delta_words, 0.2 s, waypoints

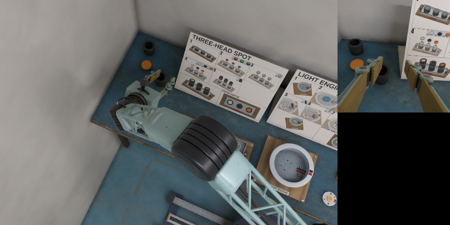R -12 1295 601, 42 58 70, 86 -2 -50, 61. Base. Camera 1412, 1 95 32, 100 -1 0

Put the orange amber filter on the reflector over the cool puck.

R left 61 down 26 away 78 tipaway 1 ccw 4 B500500500
